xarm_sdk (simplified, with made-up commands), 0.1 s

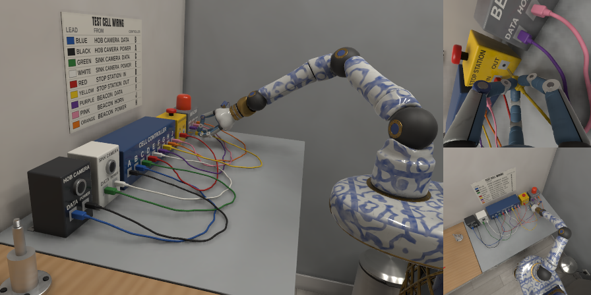R 717 -281 53, 81 3 -58, -58 -1 -82, 6, tips 0 -9 142, 12 3 143, -12 3 143. Base. Camera 317 974 433, 23 -92 -32, -96 -26 7
arm.set_servo_cartesian([716.9, -280.9, 52.8, -125.4, 0.4, -88.0])
arm.set_gripper_position(38)
arm.move_thumb(0.0, -8.5, 142.3)
arm.move_index(12.1, 3.1, 143.4)
arm.move_middle(-12.0, 3.3, 143.2)
base.move(0.0, 0.0, 0.0)

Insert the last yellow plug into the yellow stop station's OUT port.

arm.set_servo_cartesian([728.9, -277.1, 50.9, -125.0, 0.1, -88.4])
arm.set_gripper_position(108)
arm.move_thumb(0.0, 0.6, 137.1)
arm.move_index(-24.9, -6.9, 111.4)
arm.move_middle(23.9, -7.7, 112.2)
